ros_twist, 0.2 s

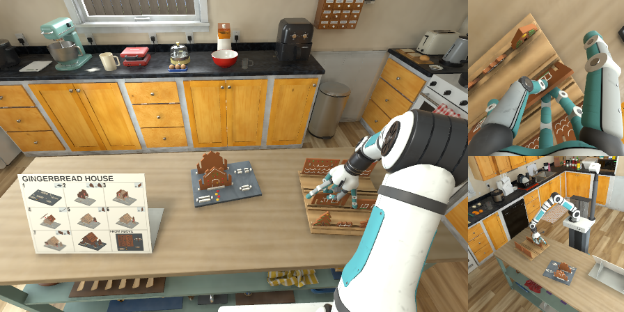R 554 -209 961, 3 25 -97, 100 -9 0, 3, tips 0 -8 145, 91 -30 145, 6 8 145, -6 9 146, -100 -33 140. Base. Camera 26 182 1675, 73 -2 -68, -3 -100 0

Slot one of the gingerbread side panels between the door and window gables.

twist: {linear: {x: 0.033, y: 0.099, z: 0.155}, angular: {x: 0.00, y: 0.00, z: -0.13}}
gripper: {position: 0.011}
thumb: {thumb_x: 0.000, thumb_y: 0.000, thumb_z: 0.000}
index: {index_x: 0.000, index_y: 0.000, index_z: 0.000}
middle: {middle_x: 0.000, middle_y: 0.000, middle_z: 0.000}
ring: {ring_x: 0.000, ring_y: 0.000, ring_z: 0.000}
little: {little_x: 0.000, little_y: 0.000, little_z: 0.000}
cmd_vel: {linear: {x: 0.000, y: 0.000}, angular: {z: 0.00}}
